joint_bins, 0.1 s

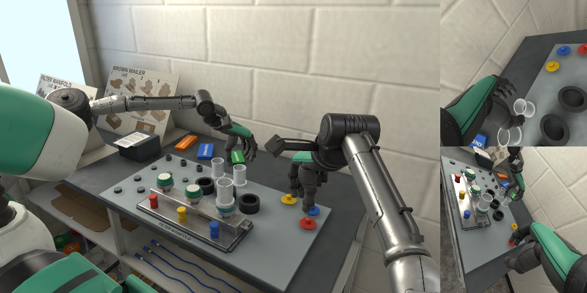R joints 132 74 -103 108 109 -68 -7, 494 -259 185, 1 0 -100, 75 66 0, 34, tips 15 22 124, 24 71 126, 6 72 125, -10 40 66, -22 39 60. L joints 116 15 -111 60 102 -49 17, 686 13 101, 0 0 -100, -88 47 0, 53, tips 15 -12 125, 21 -80 125, 4 -81 126, -12 -81 122, -27 -83 109. Torso joints 219. Base. Camera -6 -434 564, 71 54 -45, 59 -80 -2

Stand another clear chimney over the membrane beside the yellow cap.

128 128 128 128 128 128 128 90 128 128 128 128 128 128 128 128 128 128 128 128 128 128 128 127 127 128 126 128 128 127 142 128 128 128 128 128 128 128 128 128 128 128 128 128 128 128 128 128 128 128
